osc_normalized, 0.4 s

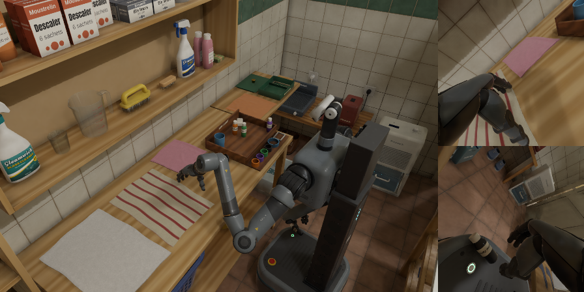R 126 -160 333, -42 6 -90, -15 -99 1, 48, tips 17 14 124, 26 79 125, 6 79 125, -13 40 67. L 479 378 884, 0 0 -100, -100 0 0, 96, tips 17 13 122, 29 -106 123, 6 -107 125, -18 -107 121. Base. Camera -316 1133 1969, 51 -60 -62, -77 -64 0

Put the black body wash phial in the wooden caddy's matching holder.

[0.111, -0.022, -0.094, -0.010, 0.112, 0.000, 0.00, 0.000, 0.000, 0.000, 0.000, 0.000, 0.000, 0.000, 0.000, 0.000, 0.000, 0.000, 0.000, 0.000, 0.000, 0.000, 0.000, 0.000, 0.000, -1.00, 0.000, 0.000, 0.000, 0.000, 0.000, 0.000, 0.000, 0.000, 0.000, 0.000, 0.000, 0.000, 0.000, 0.000, 0.000]
